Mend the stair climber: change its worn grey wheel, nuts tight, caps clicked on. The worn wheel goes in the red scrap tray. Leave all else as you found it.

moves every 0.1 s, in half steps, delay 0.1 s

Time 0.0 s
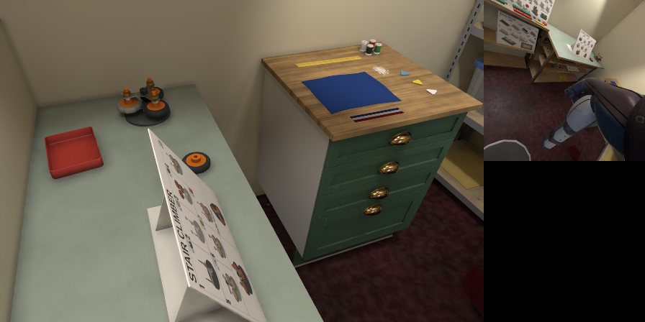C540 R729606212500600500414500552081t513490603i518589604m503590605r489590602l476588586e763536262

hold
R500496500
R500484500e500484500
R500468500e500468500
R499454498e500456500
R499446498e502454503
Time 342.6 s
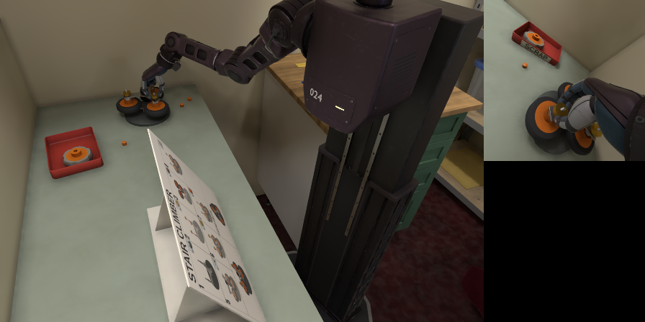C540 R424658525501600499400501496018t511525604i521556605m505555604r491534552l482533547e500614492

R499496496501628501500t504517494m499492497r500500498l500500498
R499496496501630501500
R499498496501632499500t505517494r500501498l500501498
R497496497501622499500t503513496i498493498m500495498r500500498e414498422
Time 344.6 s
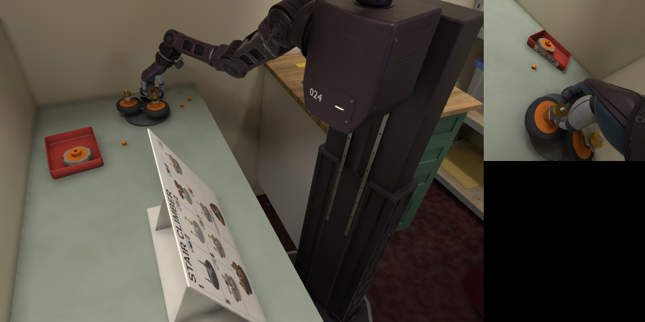C540 R424658525501600500403501476018t511524604i520556605m505555605r492533553l483533548e497610494

R500498494500626500500t504518494i499492497m500493497r500500498e522566439
R499498496501630501500r500500498l501500498
R499498496501630501500t504518494i498490497m500491497r500500498
R499496496501632501500r500500498l500500498
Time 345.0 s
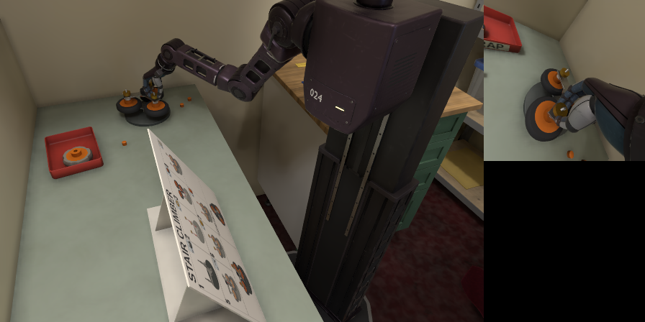C540 R424658525501600499418501557018t510525604i521556605m506555604r492533550l483533546e503623483

R499496496503624500500t504514496i499493499m499493498e414498422
R499496496503580500500t501505499i500498500m500498499r500500501l500500501e431490443
R499496496501526499500t500499500i500501500m500502500e464494467
R500498497500458500500t500497500i500503500m501503500
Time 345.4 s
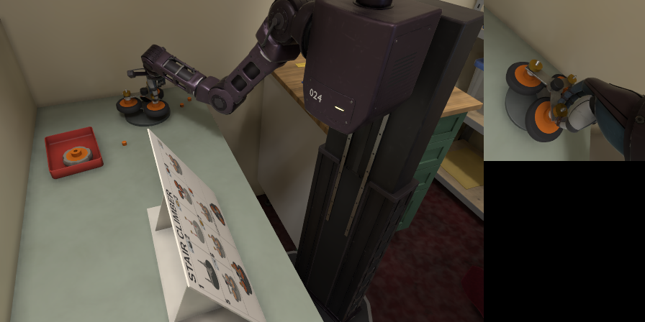C540 R424658525499600500472500596019t509524604i521556605m505556605r492533550l482533545e490625469

R500498500500406500500i500503500m500503500
R503498500500378500500
R503498500500370500500i500500499
R503498500500370500500
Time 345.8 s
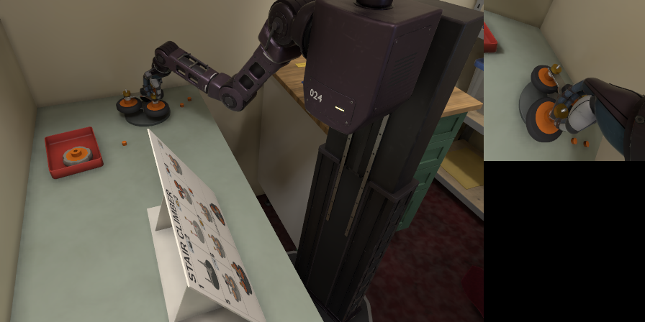C540 R424658524501600499421501561025t510521604i520559605m505559605r492533550l482533546e497626474

R501498501499374501500t503504500i499496500m500496500r500501505l500500504
R500496500497382503500i499498501
R499496496497390503500i500500501m500496501e452410563
R500496497500416503500t500506498i500499499m500499499e449414547
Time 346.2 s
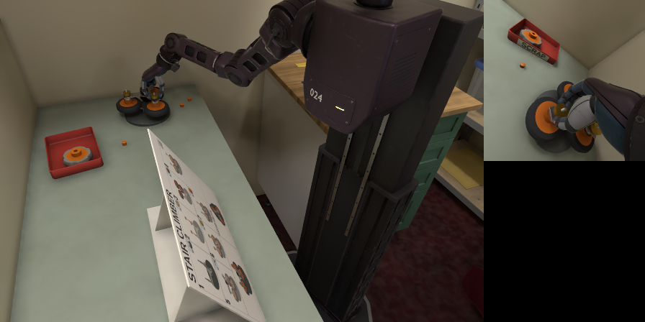C540 R424658525501600500402501481022t513522604i520557605m505556605r492534555l482533549e500615491

R500496500500454503500t499515496i499495499m500496498r500500498l500500498
Rt500522493i499492498m500493497
Rt500516495i499493498m500494498r500500498l501500498
Rt501517495i499493498r500500498l501501498
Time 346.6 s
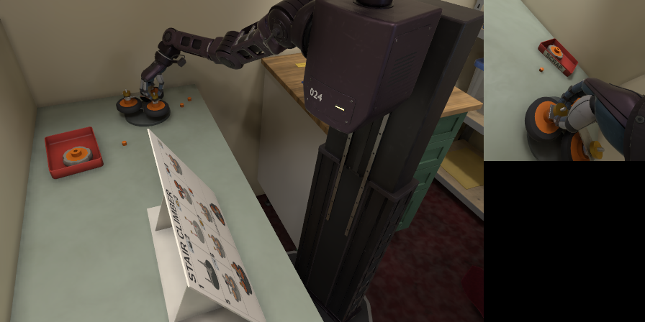C540 R424658525500600500412500453019t512524604i520556605m505555605r492534553l482533548e494604497

Rt501518494i499492498m499494497r499500498
Rr499500498l500500498
R500498497501506499500r500500498l500500498
R500498497501538499500
R502498496501576499500t500518494r500501498l500500498
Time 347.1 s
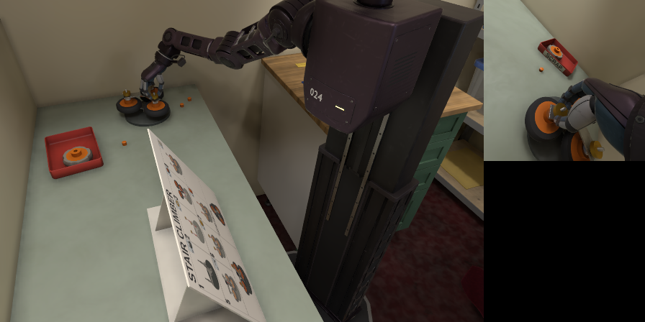C540 R424658525500600500411500454018t512525604i520556605m505555604r492534551l482534545e494605497

R502498496500606500500
R502498496500620500500
R499498496501626501500t503517494r500501498l500501499e509560442
R499498496501630501500
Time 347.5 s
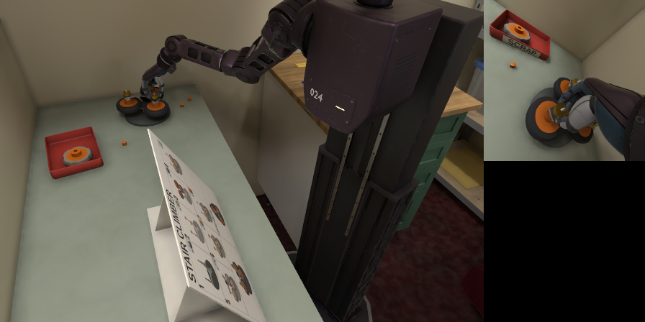C540 R424658525501600500401501516018t509525604i520556605m505556604r492535549l482534544e506616493

R497498497501632501500
R499498499500630500500
R499498499500602500500t502509498i499496499m500497499
R500498497501556499500t500501500i500501500m500501500
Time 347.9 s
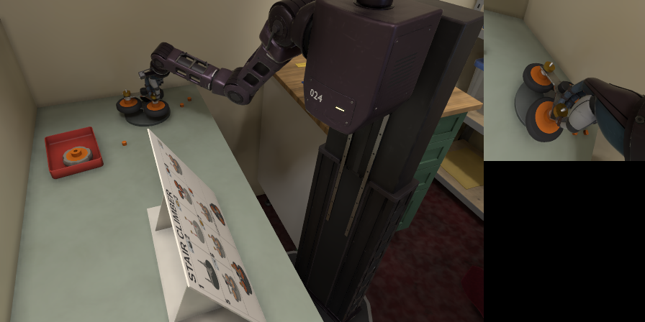C540 R424658525500600499451501587018t508525604i520556605m505555604r492536547l482535543e498624478

R501498499501490499500t501498500i500503500m500502500
R503498500501428499500t501497500i500504500m500503500
R503500500500388500500
R504500502499374499500i500501500m500501500
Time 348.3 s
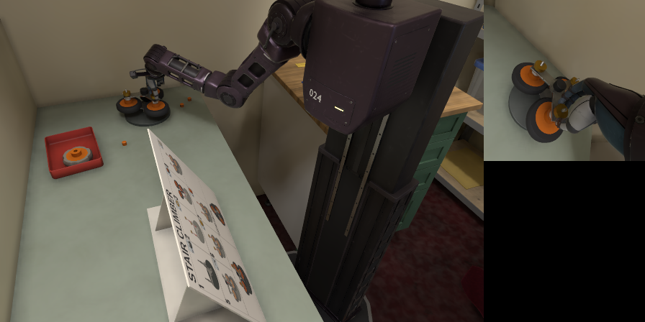C540 R424658525500600500454500589023t508522604i520558605m504558604r492536547l482535543e497624477

R503498500499370499500t501498500r500500501l500500501
R500498500499370501500
R500498500497374503500t504504500i500496500m501497501r500498508l501498507
R500496500497382503500
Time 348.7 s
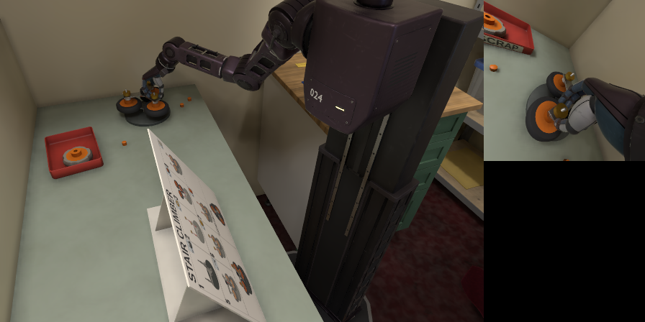C540 R424658525502600500402502521027t509520604i520560605m504559604r492536548l482535543e506617492

R500496497499398501500t503504501i500496500m501497501l500499505
R499494496499438501500t501500500i500499500m500501500
R500496497499484501500t501509498i499497499m500497499r500500499l500500499
R503498497500540500500t501517494i499493498m499493497r500500497l501500498
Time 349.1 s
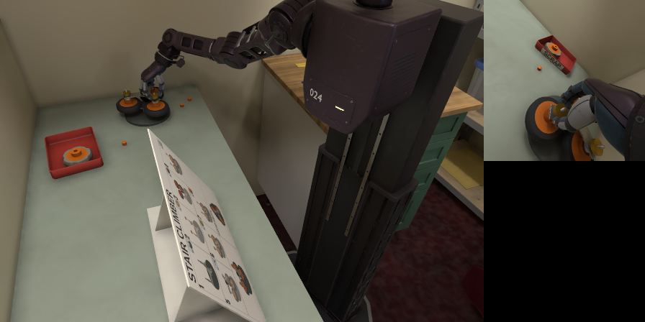C540 R424658525501600500410501455022t512522605i520556605m506557605r492534555l482533550e495604498

R503498497500582500500t501513496i499495498m500495498e566558486
R503496494500608500500t502511497m500497499r500500498l501500498
R500498494500618500500t503511497i499493498m500496498r500500498l500500498
R500498494501622501500t503514496i499491498m500494498r500500498l500500498e506554445
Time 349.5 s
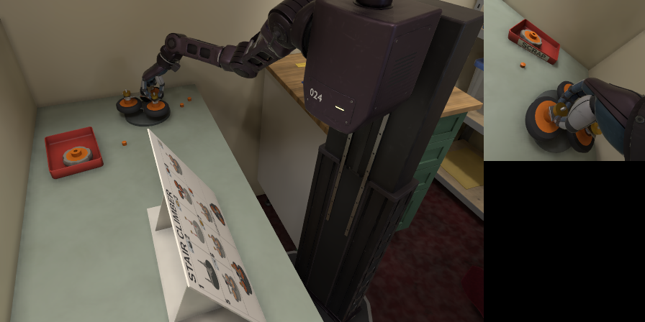C540 R424658525501600500400501499019t511524604i520557605m505556605r492534553l483533548e505613496

R499498496501628501500t504516495i499490498m500493497r500500498l500500498
R499498496503632500500t504517494m500493497r500500498
R497498497501630499500t504518494i498489497m499492497l500500499
R497496497501598499500t502509498i499495499m500496499e423504440
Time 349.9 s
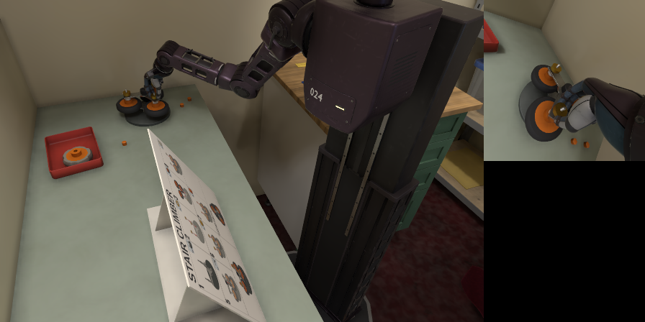C540 R424658525500600499435501576018t512524604i521556605m506555604r492533550l482533545e503623483

R497496497501550499500t500500499i500501500m500501500r500500501l500500501
R500498497501484499500t501498500i500503500m500503500
R500498497501422499500t501498500i500504500m500504500
R503500500500384500500t501499500
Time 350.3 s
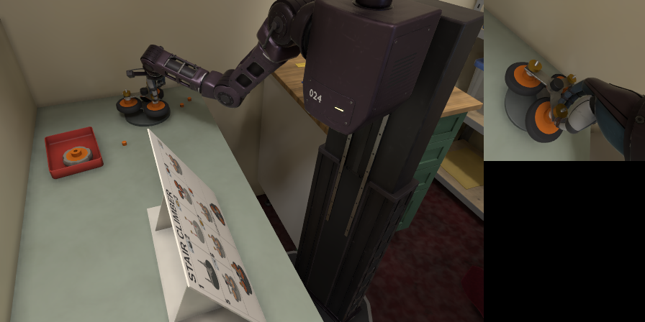C540 R424658525500600500468500595022t510522604i520557605m505556604r492533550l482533546e494624476

R503498500500370500500
R503498500500370500500t500498500r500500501
R501498499500370500500t501500501i500499500m500500501r500500503l500500502
R500498500497376500500t501504501i500495500m500497501r500500505l500500504
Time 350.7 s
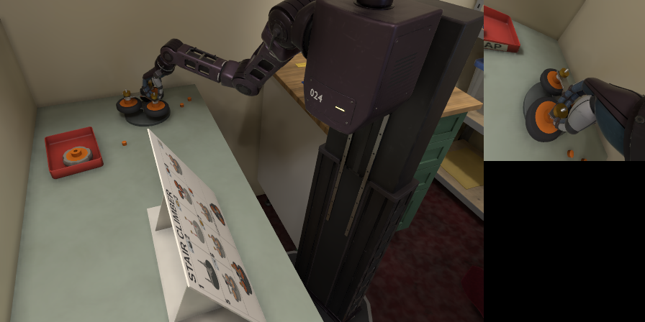C540 R424658525501600500408501539026t511521604i520560605m505559604r492533551l482533546e506620489

R497496500499382501500m500496500
R499496499497402503500t501504500i499495500m500495500
R499496496499442501500t501507498i499498499m500498499r500501500
R502496496499490501500t502515495i499495498m500496498r500500498l500501498
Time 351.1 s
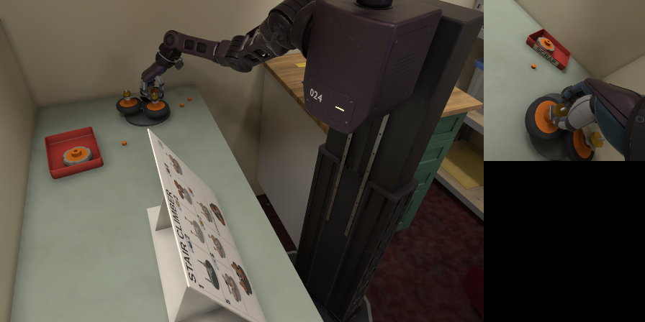C540 R424658525501600500407501462021t512522605i520556606m505556605r492533556l482533550e498606498

R503498497500546500500t502520493i499492497m500494497l501500498
R503496497500586500500r500500497l501500498e566556486
R503496494500608500500t502519493i499491497m499493497l501500498
R500496494500618500500t503518494r500500498
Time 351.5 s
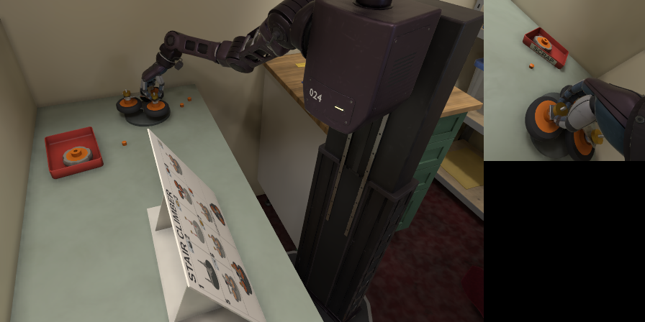C540 R424658525501600500402501482018t511525604i520556605m505555604r492533553l483533548e503610497

R499496496501626501500r500500498l500500498
R499496496501630501500r499500498l500500498
R499496496503630500500
R497496497501628499500t504516495i498492498m500494498r500500498l500500499e413520420
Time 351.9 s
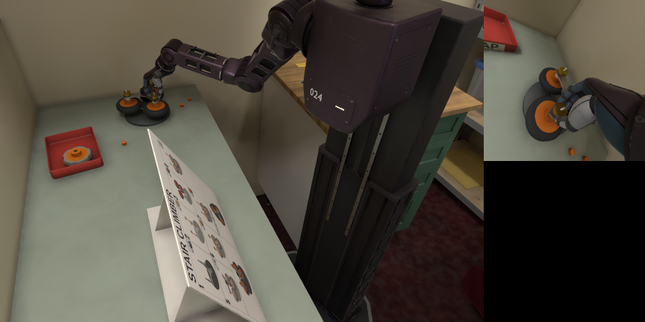C540 R424658525500600499421501561018t511525604i521556605m504555604r492533551l482533545e506621488

R497496497503594500500t502507498i499496499m500497499r500500499
Rt500500499i500501500m500501500r500500501l500500501
R499496499501476499500t500498500i501503500m500503500
R500496500500418497500t501497500i501504500m500504500r500500501
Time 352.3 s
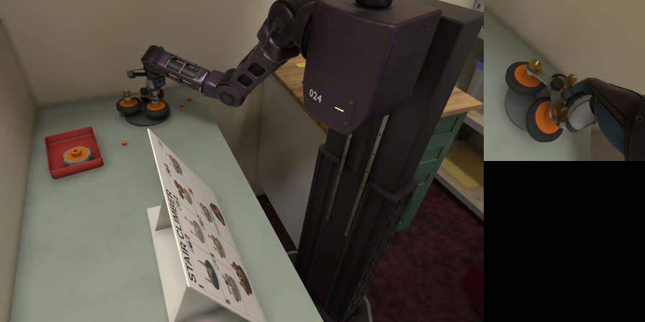C540 R424658525499600500473500596020t510523604i521556605m504555604r492533550l482533545e494624476

R503498500499384499500i500502500
R503500500500370500500m500501500
R503498500499370501500t501498500r500500501l501500501
R501498499499374501500t502500501i499500501m501501501r500500503l500500503
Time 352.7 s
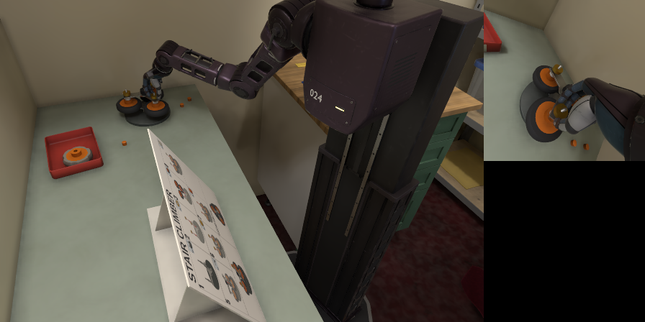C540 R424658525501600500418501557026t510521604i521559605m504559604r492533551l482533546e505621487

R500496500499380501500t502504501i499497501m501497501r500501505l500500504e468438545
R499498499499384501500i499496500
R497496497499404501500t501504500i500495500m500495500e421424521
R499494499500444503500t501506498i500497499m500498499
